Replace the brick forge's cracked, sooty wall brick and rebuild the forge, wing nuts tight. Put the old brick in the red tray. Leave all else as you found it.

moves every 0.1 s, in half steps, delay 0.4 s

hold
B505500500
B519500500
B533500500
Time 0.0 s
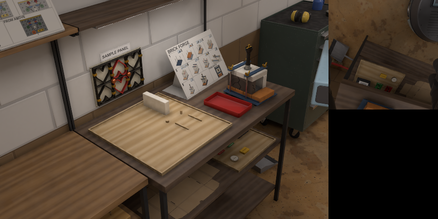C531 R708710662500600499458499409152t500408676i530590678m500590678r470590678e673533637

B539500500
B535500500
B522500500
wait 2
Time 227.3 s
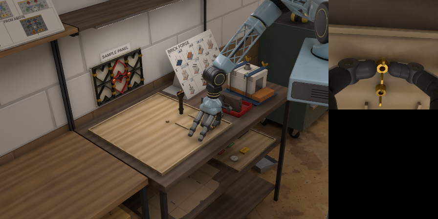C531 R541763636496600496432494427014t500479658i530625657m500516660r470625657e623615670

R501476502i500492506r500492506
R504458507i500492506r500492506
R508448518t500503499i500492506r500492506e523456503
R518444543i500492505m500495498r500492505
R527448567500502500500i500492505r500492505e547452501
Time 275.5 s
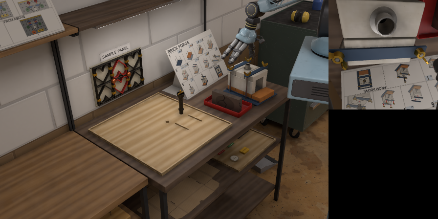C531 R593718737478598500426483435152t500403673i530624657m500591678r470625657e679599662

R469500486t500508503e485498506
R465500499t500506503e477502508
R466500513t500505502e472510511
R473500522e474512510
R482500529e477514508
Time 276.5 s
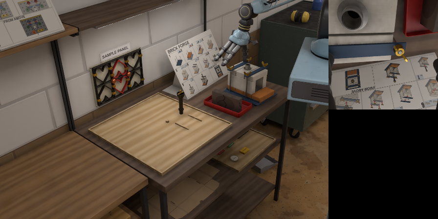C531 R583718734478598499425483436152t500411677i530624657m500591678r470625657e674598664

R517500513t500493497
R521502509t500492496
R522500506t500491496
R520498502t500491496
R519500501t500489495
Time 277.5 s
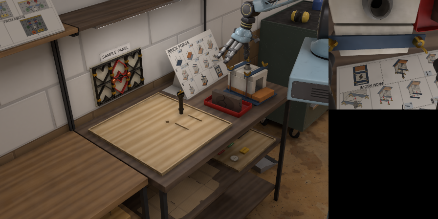C531 R587718741477597499426482435152t500412678i530624657m500591678r470625657e674602664

R492494502
R491480500
R497464495t500496498e507476496
R509458476t500501501e526470490
R521466456t500505503
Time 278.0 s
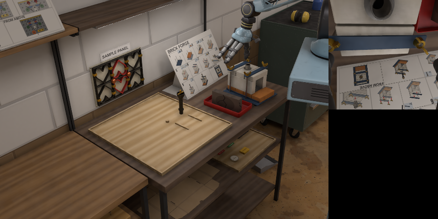C531 R587718742477597499426482435152t500408676i530624657m500591678r470625657e673602664

R531480434
R539494415
R542500409e567464464
R544502412t500501500e564472463
R537514428e547486473
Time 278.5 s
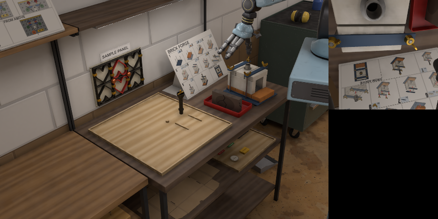C531 R589710737478598500425483436152t500403674i530624657m500591678r470625657e678595662

R526524448
R512534472
R504536495
R499524514
R497506527
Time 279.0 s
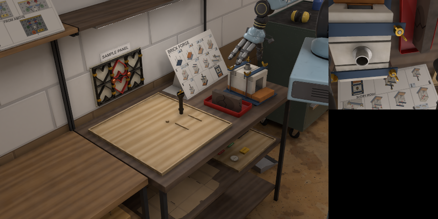C531 R600710715478598500425483436152t500407676i530624657m500591678r470625657e694585653

R502498529e494516506
R509500527e499518503
R517500522
R524500518
R528500509t500497499
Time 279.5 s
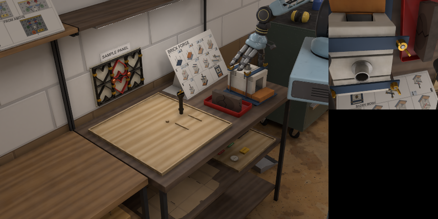C531 R601717714478598499425482436152t500407676i530624657m500591678r470625657e694588654

R531500501
R531500494t500496498
R529500486t500496498
R524500477e523492484
R515500470e520492486
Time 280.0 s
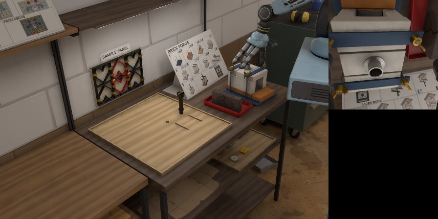C531 R605717720478597499426482436152t500410677i530624657m500591678r470625657e695591653

R507500468e513490490
R498500469e508490493
R489500472t500502501e501488497
R481500474t500503502e497488499
R474500478t500504502e491494505
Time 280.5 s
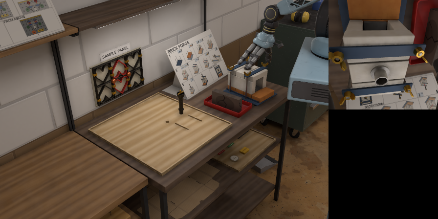C531 R611717716478597500426483435152t500405675i530624657m500591678r470625657e701589650

R469500486t500505503e486496508
R467500498t500506503e478504515
R468500512t500506503e478506515
R474500524t500506502e480510514
R483500531e484514512
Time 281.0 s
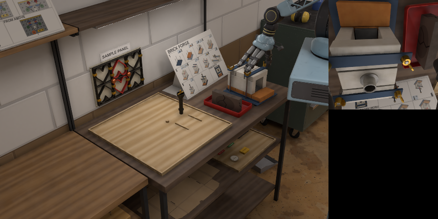C531 R609717709478598500425483436152t500403674i530624657m500591678r470625657e701586649

R491498533e487514510
R498498533e491514508
R507500528t500497499e496514505
R516500523t500496498e501512502
R522500518t500495498
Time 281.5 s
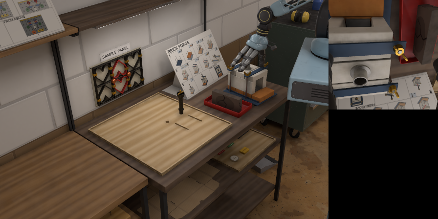C531 R601717712478598499425482436152t500411677i530624657m500591678r470625657e695588653

R526500513t500494498
R530500504t500493497
R530500497t500493497
R529500486t500494497
R527500478t500494497
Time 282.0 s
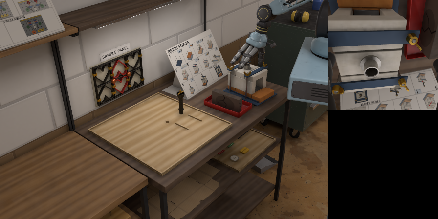C531 R603717719478597499425482436152t500413678i530624657m500591678r470625657e694591654

R519500473t500496498e522494485
R510502469
R500502468t500501501
R492500470
R482500473t500505503
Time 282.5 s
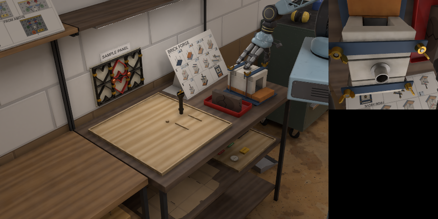C531 R610717718478597499426483435152t500405675i530624657m500591678r470625657e699590651

R478500478t500507503
R470500485t500508504
R467500494t500507503e482506513
R466500505t500506503e482508513
R471500519t500506502e480510514
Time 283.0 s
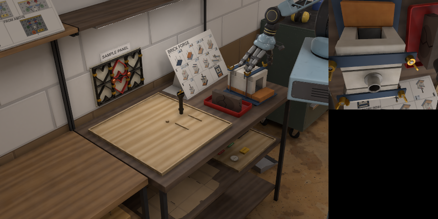C531 R610717710478598500425483436152t500401673i530624657m500591678r470625657e701587649

R480498530e482512513
R488500532e485514511
R496500532t500499500e489514509
R502500529t500497499e496516505
R512500525t500496498
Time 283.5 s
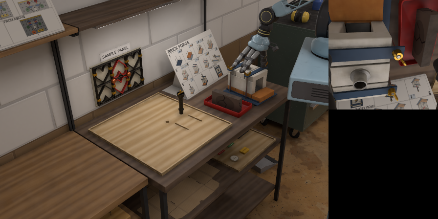C531 R603717710478598499425483436152t500409677i530624657m500591678r470625657e696587652

R521500520t500495498
R525500516t500494498
R528500509t500492497
R531500498t500493497
R531500489t500494497
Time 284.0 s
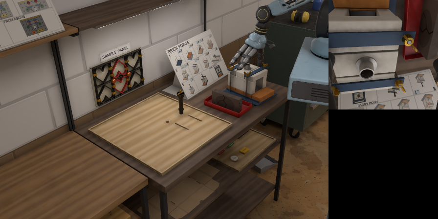C531 R602717718478598499425482436152t500412678i530624657m500591678r470625657e694591654

R526500481t500495497
R520500475e522492485
R513500470e518492487
R504500468e513490490
R494500469t500502501e506488494
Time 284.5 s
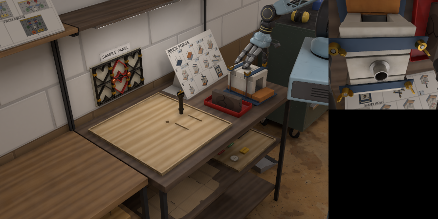C531 R609717719478597499426482435152t500407676i530624657m500591678r470625657e698591652

R487500473t500504502e501488497
R490500483t500506503e497498502
Rt500507504
Rt500507504
Rt500506503
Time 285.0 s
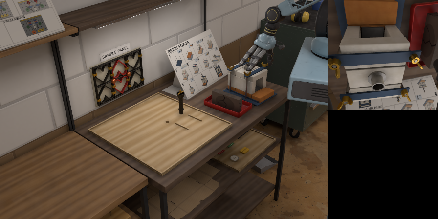C531 R611717711478598500425483436152t500401673i530624657m500591678r470625657e702587649

R496500498t500506503
R486500492
R476500486t500505502
R467500491
R467500503
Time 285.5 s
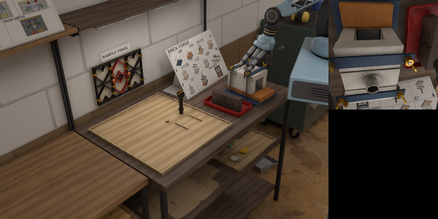C531 R610717710478598499425483436152t500406676i530624657m500591678r470625657e701587649

R470500517
R478500526t500501500e484514512
R487500530t500499499e489516509
R493500532t500498499e489516509
R501500530t500496498e492514507
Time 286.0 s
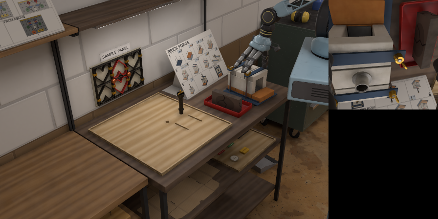C531 R604717708478598499425483436152t500411677i530624657m500591678r470625657e698586651

R509500527t500495498e498514504
R517500522t500494498
R524500518t500494498
R527500510t500493497
R529500502
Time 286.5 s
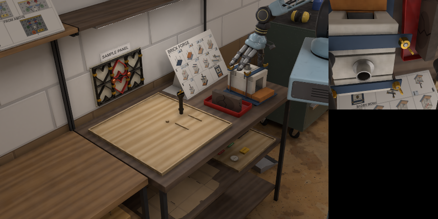C531 R601718717478598499425482436152t500412677i530624657m500591678r470625657e694591654

R530500492
R530500483t500496498
R524500477e523492484
R515500470e520492486
R507500468e513490490
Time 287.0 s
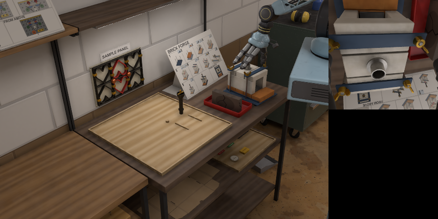C531 R606718720478597499426482436152t500408676i530624657m500591678r470625657e696592653

R498500469t500501501e508490493
R489500472t500503502
R482500473t500505503
R474500478t500507503
R469500486t500507503
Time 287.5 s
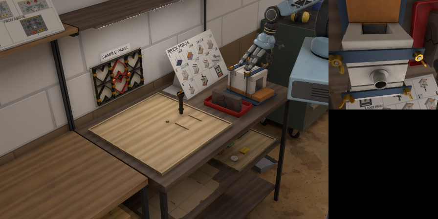C531 R612718714478598499426483435152t500403674i530624657m500591678r470625657e701589649

R467500498t500507503
R468500512t500506502e480510514
R473500522t500505502e479520516
R483500531
R493500532
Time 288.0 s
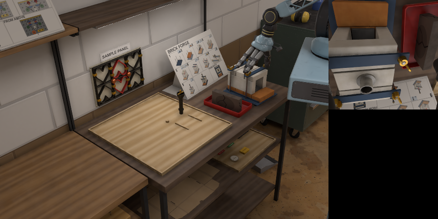C531 R607718708478598500425483436152t500405675i530624657m500591678r470625657e699586650

R499500531t500499500
R506500527t500497499
R510500522t500496498
R515500519t500495498
R517500513t500493497
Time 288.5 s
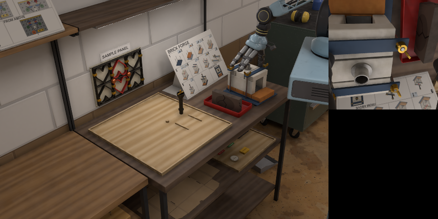C531 R601718714478598499425482436152t500412678i530624657m500591678r470625657e694590654

R521500509t500491496e512504493
R522500506t500490496e514504492
R523500503t500489495e512502493
R519500501t500487494
R516500500t500486493
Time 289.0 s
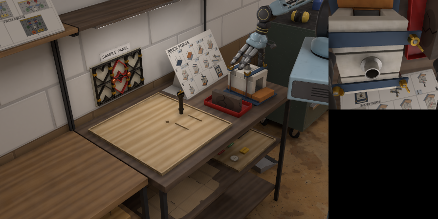C531 R603718719478597499425482436152t500413678i530624657m500591678r470625657e694591654

Rt500485493
R515500503t500484492
Rt500484492
R513500502t500483492
hold
